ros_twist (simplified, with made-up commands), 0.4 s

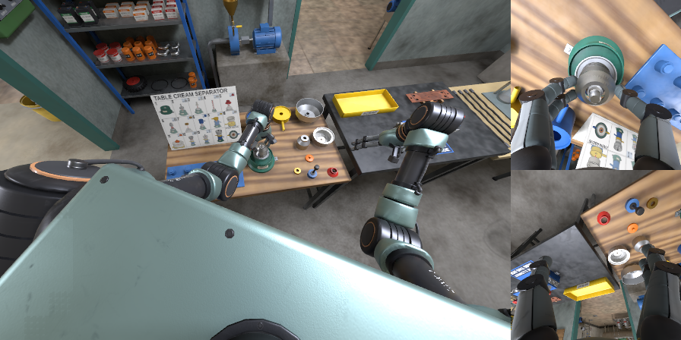R 608 -262 306, 27 3 -96, -9 100 0, 126, tips 0 -75 146, 12 74 147, -12 74 147. L 574 172 144, 1 -1 -100, -86 50 -1, 52, tips 0 35 146, 12 -34 147, -12 -35 147. Base. Camera 114 23 843, 42 17 -89, 37 -93 0

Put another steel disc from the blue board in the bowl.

right_twist: {linear: {x: 0.000, y: 0.000, z: 0.000}, angular: {x: 0.00, y: 0.00, z: 0.00}}
right_gripper: {position: 0.126}
right_thumb: {thumb_x: 0.000, thumb_y: 0.000, thumb_z: 0.000}
right_index: {index_x: 0.000, index_y: 0.000, index_z: 0.000}
right_middle: {middle_x: 0.000, middle_y: 0.000, middle_z: 0.000}
left_twist: {linear: {x: 0.000, y: -0.001, z: -0.049}, angular: {x: 0.00, y: 0.00, z: 0.00}}
left_gripper: {position: 0.039}
left_thumb: {thumb_x: 0.000, thumb_y: 0.022, thumb_z: 0.004}
left_index: {index_x: 0.000, index_y: -0.018, index_z: 0.003}
left_middle: {middle_x: 0.000, middle_y: -0.020, middle_z: 0.003}
cmd_vel: {linear: {x: 0.000, y: 0.000}, angular: {z: 0.000}}
